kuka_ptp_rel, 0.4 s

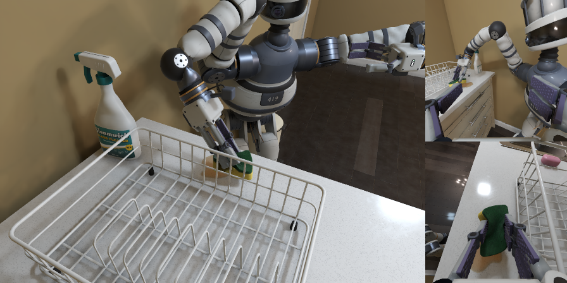R joints 170 -12 -52 106 74 -77 53, 455 -305 72, 48 40 -78, 76 -63 15, 33. L joints 146 60 67 102 13 -72 94, 325 94 204, -35 -93 -7, -93 36 -3, 120. Torso joints 386. Camera 914 -495 496, -75 24 -62, 29 96 1

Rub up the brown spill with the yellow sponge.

R: PTP_REL {A1 0.12, A2 0.25, A3 -0.19, A4 0.38, A5 -0.14, A6 0.11, A7 0.03}
R: GRIP(31.3)
L: PTP_REL {A1 0.04, A2 0.01, A3 0.01, A4 0.08, A5 0.00, A6 0.07, A7 0.03}
